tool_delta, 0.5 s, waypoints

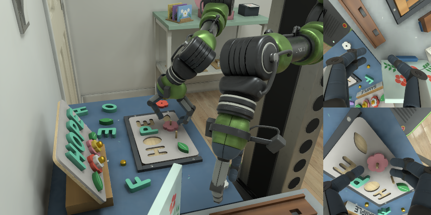R 29 473 742, 0 100 0, 93 0 -37, 49, tips 0 -34 131, 12 33 131, -12 32 131. L 115 387 387, 0 100 0, -43 0 -90, 45, tips 0 32 145, 12 -31 146, -12 -31 146. Base. Camera 1268, 0 50 87, 100 0 0

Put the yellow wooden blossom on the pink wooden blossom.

R688411500500500493501t500500500i500501500m500501501 L500499500500500500501t500500500i500500500m500500500 B500500500
